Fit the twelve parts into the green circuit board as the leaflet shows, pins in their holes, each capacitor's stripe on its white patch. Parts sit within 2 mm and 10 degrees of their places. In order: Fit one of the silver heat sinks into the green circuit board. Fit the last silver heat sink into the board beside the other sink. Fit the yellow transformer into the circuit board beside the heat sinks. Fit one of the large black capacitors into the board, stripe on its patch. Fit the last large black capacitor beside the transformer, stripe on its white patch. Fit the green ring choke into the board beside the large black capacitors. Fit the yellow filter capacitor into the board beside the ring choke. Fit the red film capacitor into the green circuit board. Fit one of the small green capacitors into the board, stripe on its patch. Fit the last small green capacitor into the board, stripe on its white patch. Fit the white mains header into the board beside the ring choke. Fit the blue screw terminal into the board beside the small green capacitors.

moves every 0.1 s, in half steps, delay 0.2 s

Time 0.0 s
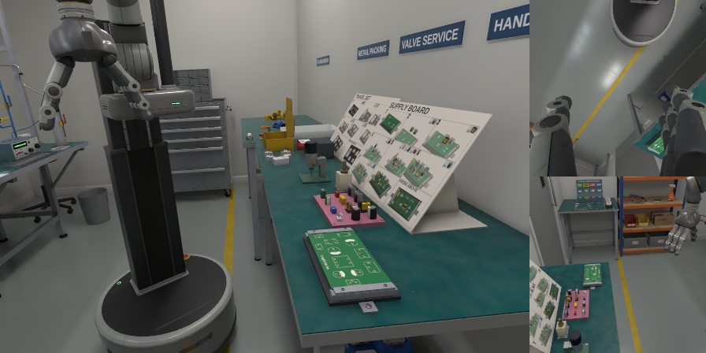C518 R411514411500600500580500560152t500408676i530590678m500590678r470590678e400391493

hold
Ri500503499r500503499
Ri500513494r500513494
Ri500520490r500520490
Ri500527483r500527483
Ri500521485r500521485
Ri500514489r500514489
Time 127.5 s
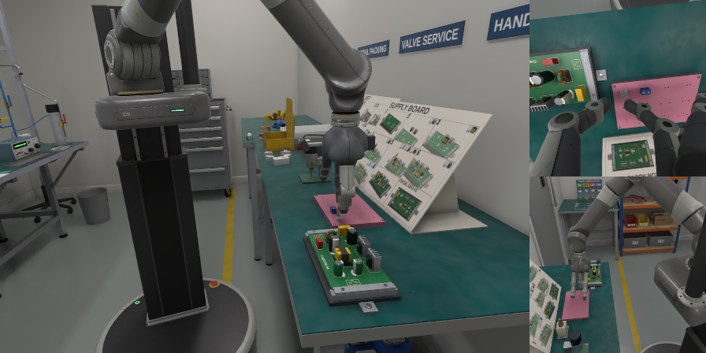C518 R542571417500600503499497600021t500477676i530624657m500521678r470622659e473432413

hold
R500502500
hold
hold
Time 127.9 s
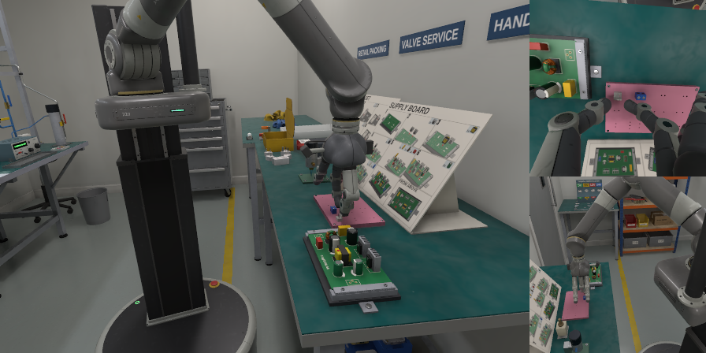C518 R543574419500600503493497600021t500477676i530624657m500521678r470622659e474434413

hold
R500510500
R499518502
R499522502
R499520502
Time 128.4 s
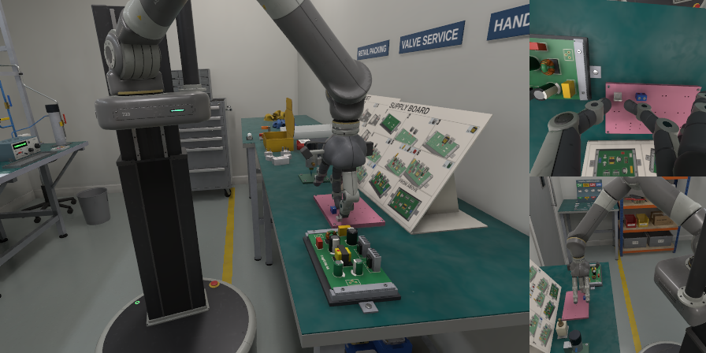C518 R543576419500600503493497600021t500477676i530624657m500521678r470622659e475435413

R499514502
R500508500
hold
hold
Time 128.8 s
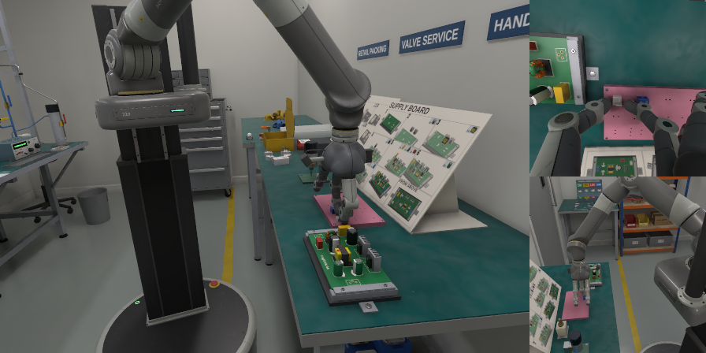C518 R543579420500600503493497600021t500477676i530624657m500521678r470622659e476437413

hold
Rt500505500m500495500r500502498
hold
Rm500495500
Rt500505500m500494500
Rt500504498i500499501m500491496r500502498
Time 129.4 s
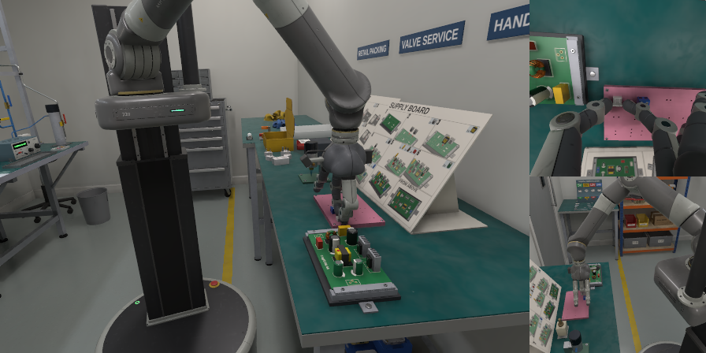C518 R543579420500600503493497600014t500480676i530624657m500518678r470621660e476437413

Rt500510496i500495504m500483493r500499501
Rt500514493i500492507m500477488r500495504
Ri500492506m500478490r500492506
R500496500t500515494i500492506m500477490r500492506
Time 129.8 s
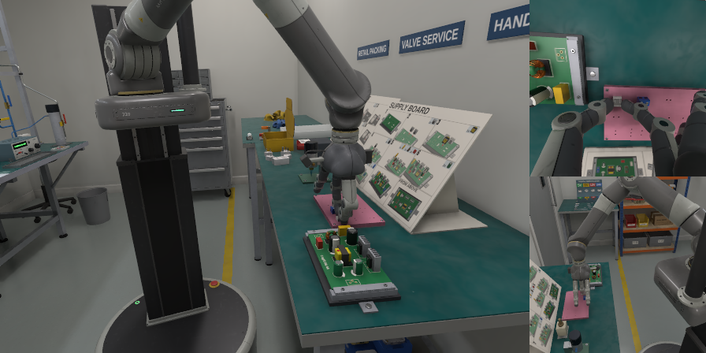C518 R543579420500600503493497600011t500481676i530621660m500515678r470620662e476437413

R500490500i500492506r500492506
R500484500i500492505r500492505
R500480500i500492505r500495503
R497478497500506500500i500494504
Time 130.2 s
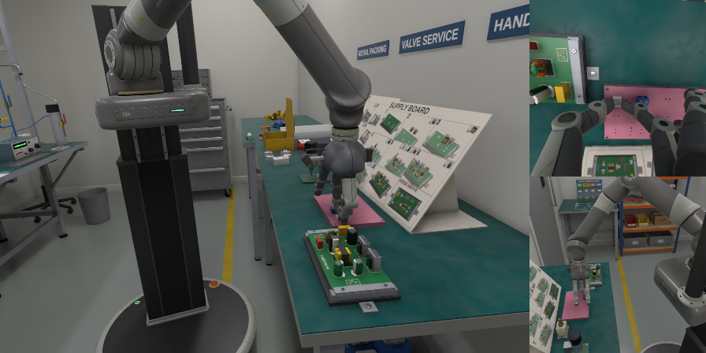C518 R543577419500600503493497600010t500482675i530610669m500515678r470609670e475436413

R492480492500516500500i500493504r500496502
R486480483502532501500
R479478472502550501500i500497501r500495503
R474478465500564500500i500497501r500495502
